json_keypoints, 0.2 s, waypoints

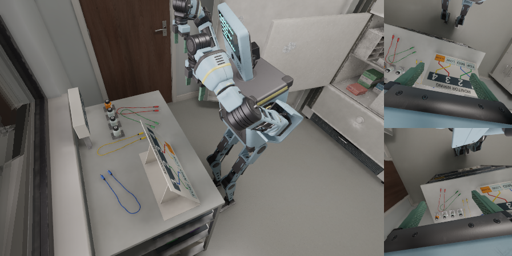R 255 -345 481, 2 0 -100, 0 100 0, 110. L 361 15 460, 1 0 -100, 0 100 0, 110. Base. Camera 752 680 1031, -35 -59 -73, -88 46 5
{"right": {"points": [253.0, -345.2, 600.5, 254.9, -409.8, 480.3, 254.9, -279.8, 480.7]}, "left": {"points": [359.0, 15.5, 580.4, 360.5, 80.0, 460.2, 360.8, -50.0, 460.6]}, "base": [0.0, 0.0, 0.000]}

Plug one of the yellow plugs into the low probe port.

{"right": {"points": [258.8, -346.0, 600.5, 259.1, -410.2, 480.1, 259.2, -280.2, 481.0]}, "left": {"points": [364.2, 14.8, 578.4, 364.7, 79.7, 458.3, 365.0, -50.3, 458.5]}}
